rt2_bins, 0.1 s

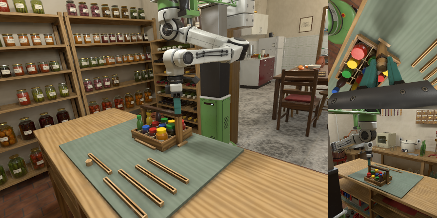R 570 233 181, 1 0 -100, 71 71 0, 25. Base. Camera 1126 781 430, -63 -72 -29, -73 67 -9

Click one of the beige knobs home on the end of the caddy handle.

0 128 128 128 128 128 128 252 128 128 128
